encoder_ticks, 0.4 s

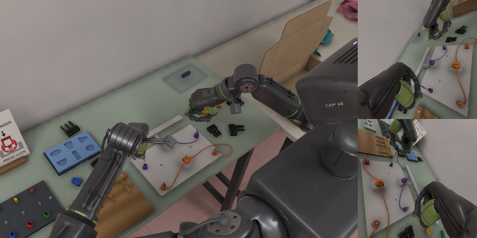R joints 32 32 -32 120 46 -84 8, 445 -104 82, 3 2 -100, 74 67 4, 0, tips 17 40 105, 19 52 107, 7 44 68, -10 42 60, -22 41 54. L joints 54 50 -61 119 60 -63 22, 447 111 90, -1 -7 -100, -75 66 -4, 0, tips 18 -39 106, 19 -51 107, 6 -45 62, -10 -43 56, -22 -42 51. Torso joints 393. Base. Camera -49 461 901, 48 -47 -74, -63 -77 8
2412,2410,1680,3414,2569,1093,2137,0,17,40,105,19,52,107,7,44,68,-10,42,60,-22,41,54,2666,2611,1359,3396,2730,1331,2300,0,18,-39,106,19,-51,107,6,-45,62,-10,-43,56,-22,-42,51,393,0,0,2048

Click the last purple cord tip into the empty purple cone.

2412,2410,1680,3414,2569,1093,2137,0,17,42,105,20,50,107,7,44,68,-10,42,59,-21,41,54,2652,2608,1353,3392,2713,1343,2301,0,18,-44,103,20,-45,103,6,-45,63,-10,-43,56,-21,-41,52,393,0,0,2048
